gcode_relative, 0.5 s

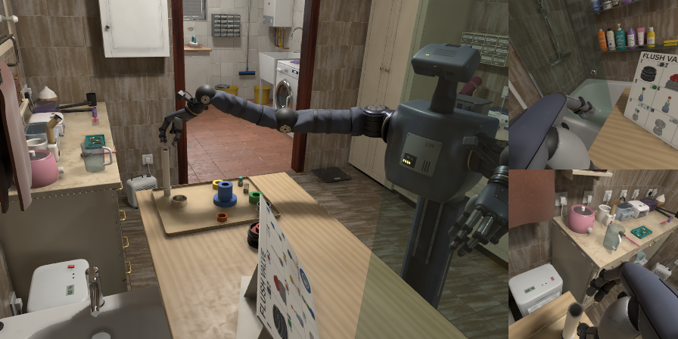R 695 -655 223, 36 11 -93, 30 -95 1, 38, tips 15 20 124, 23 73 125, 6 73 125, -10 41 66, -21 39 59. L 529 341 293, 40 -26 -88, -83 -51 -23, 92, tips 15 7 124, 23 -100 126, 6 -100 125, -10 -40 66, -21 -40 60. Base. Camera 1275 635 727, -55 -73 -40, -81 59 4

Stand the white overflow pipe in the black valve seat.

T1 G91 G1 X13.8 Y2.3 Z-33.2 A0.4 B0.3 C-0.5 S37.1
T1 M100 (thumb) -0.1 2.1 0.0
T1 M100 (middle) 0.0 -2.1 0.0
T2 G91 G1 X0.0 Y0.0 Z0.0 A0.0 B0.0 C0.0 S92.2
